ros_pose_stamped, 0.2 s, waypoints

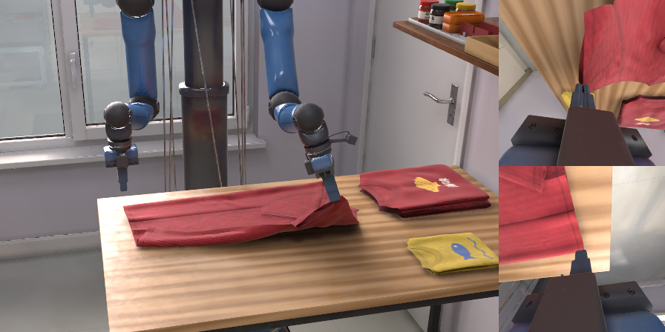R 346 -271 91, 0 0 -100, 17 -99 0, 0. L 639 296 170, 15 32 -94, -97 23 -8, 2. Base. Camera 2230 -128 944, -91 11 -39, 12 99 1
right_pose: {position: {x: 0.3463, y: -0.2707, z: 0.0913}, orientation: {x: -0.996, y: -0.084, z: 0.000, w: 0.002}}
right_gripper: {position: 0.0000}
left_pose: {position: {x: 0.6385, y: 0.2959, z: 0.1703}, orientation: {x: -0.615, y: 0.768, z: 0.078, w: 0.161}}
left_gripper: {position: 0.0023}
base: {forward: 0.0000, left: 0.0000, turn_left: 0.000}

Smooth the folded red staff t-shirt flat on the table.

right_pose: {position: {x: 0.3459, y: -0.2708, z: 0.0915}, orientation: {x: -0.996, y: -0.084, z: -0.001, w: 0.002}}
left_pose: {position: {x: 0.6252, y: 0.2953, z: 0.1788}, orientation: {x: -0.622, y: 0.758, z: 0.071, w: 0.181}}
left_gripper: {position: 0.0000}
base: {forward: -0.0001, left: 0.0001, turn_left: 0.000}
